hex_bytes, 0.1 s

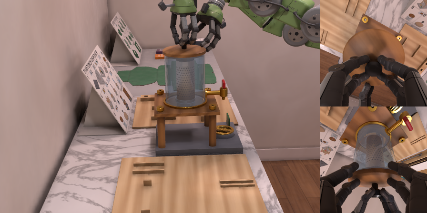R 118 346 1544, -44 78 -44, 70 0 -71, 55, tips 19 -36 146, 18 35 146, -18 35 147, -18 -36 146. L 69 320 1492, 0 100 0, -43 0 90, 15, tips 19 15 146, 18 -16 147, -18 -15 146, -18 14 147. Base. Camera 697, -1 35 94, 100 4 0

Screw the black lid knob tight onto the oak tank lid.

80080080080080080090280080080080080080080080D8048008008008008008007F7804534D428008268018007DC8008007DD80080082C7FF800800800
